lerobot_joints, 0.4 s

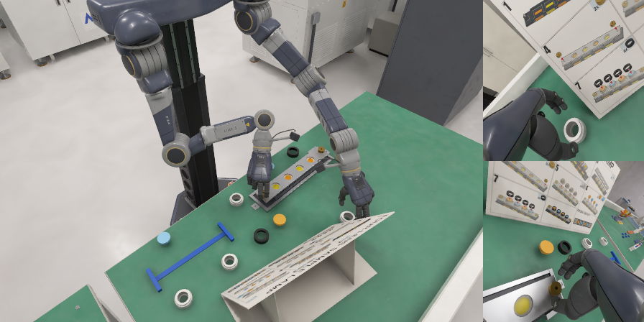R joints -2 21 -52 90 -21 -109 95, 422 -56 68, 0 0 -100, 65 -76 0, 38, tips 14 20 124, 24 73 125, 7 73 126, -10 40 66, -21 39 60. L joints 14 53 -62 48 35 -47 17, 669 85 58, 0 0 -100, -96 27 0, 60, tips 15 -10 124, 24 -84 125, 6 -84 125, -10 -40 66, -22 -39 60. Torso joints 658. Base. Camera 891 -544 906, -53 45 -72, 67 75 -3
{"right_j1.pos": -1.9, "right_j2.pos": 21.1, "right_j3.pos": -52.4, "right_j4.pos": 89.5, "right_j5.pos": -20.9, "right_j6.pos": -109.0, "right_j7.pos": 95.4, "right_grip.pos": 39, "right_thumb_x.pos": 14.5, "right_thumb_y.pos": 20.4, "right_thumb_z.pos": 124.0, "right_index_x.pos": 23.9, "right_index_y.pos": 72.5, "right_index_z.pos": 124.9, "right_middle_x.pos": 6.7, "right_middle_y.pos": 73.4, "right_middle_z.pos": 125.6, "right_ring_x.pos": -9.7, "right_ring_y.pos": 40.2, "right_ring_z.pos": 65.7, "right_little_x.pos": -21.4, "right_little_y.pos": 38.9, "right_little_z.pos": 59.6, "left_j1.pos": 13.7, "left_j2.pos": 52.7, "left_j3.pos": -61.8, "left_j4.pos": 48.1, "left_j5.pos": 34.9, "left_j6.pos": -46.6, "left_j7.pos": 16.8, "left_grip.pos": 62, "left_thumb_x.pos": 14.6, "left_thumb_y.pos": -9.6, "left_thumb_z.pos": 124.1, "left_index_x.pos": 24.0, "left_index_y.pos": -83.8, "left_index_z.pos": 124.9, "left_middle_x.pos": 6.2, "left_middle_y.pos": -84.4, "left_middle_z.pos": 125.3, "left_ring_x.pos": -10.2, "left_ring_y.pos": -40.3, "left_ring_z.pos": 65.8, "left_little_x.pos": -21.6, "left_little_y.pos": -38.8, "left_little_z.pos": 59.8, "t1.pos": 658.1, "forward.pos": 0.0, "left.pos": 0.0, "turn_left.pos": 0.0}

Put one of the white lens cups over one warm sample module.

{"right_j1.pos": -1.9, "right_j2.pos": 21.1, "right_j3.pos": -52.4, "right_j4.pos": 89.5, "right_j5.pos": -20.9, "right_j6.pos": -109.0, "right_j7.pos": 95.4, "right_grip.pos": 39, "right_thumb_x.pos": 14.9, "right_thumb_y.pos": 20.6, "right_thumb_z.pos": 123.9, "right_index_x.pos": 23.8, "right_index_y.pos": 72.4, "right_index_z.pos": 124.8, "right_middle_x.pos": 6.8, "right_middle_y.pos": 73.4, "right_middle_z.pos": 125.7, "right_ring_x.pos": -9.8, "right_ring_y.pos": 39.8, "right_ring_z.pos": 65.5, "right_little_x.pos": -21.4, "right_little_y.pos": 38.9, "right_little_z.pos": 60.0, "left_j1.pos": 12.7, "left_j2.pos": 52.2, "left_j3.pos": -61.5, "left_j4.pos": 44.9, "left_j5.pos": 35.4, "left_j6.pos": -44.4, "left_j7.pos": 15.5, "left_grip.pos": 62, "left_thumb_x.pos": 14.6, "left_thumb_y.pos": -9.4, "left_thumb_z.pos": 124.0, "left_index_x.pos": 23.9, "left_index_y.pos": -84.0, "left_index_z.pos": 124.9, "left_middle_x.pos": 6.1, "left_middle_y.pos": -84.7, "left_middle_z.pos": 125.3, "left_ring_x.pos": -10.3, "left_ring_y.pos": -40.4, "left_ring_z.pos": 65.9, "left_little_x.pos": -21.3, "left_little_y.pos": -38.7, "left_little_z.pos": 59.8, "t1.pos": 658.0, "forward.pos": 0.1, "left.pos": 0.0, "turn_left.pos": 0.0}
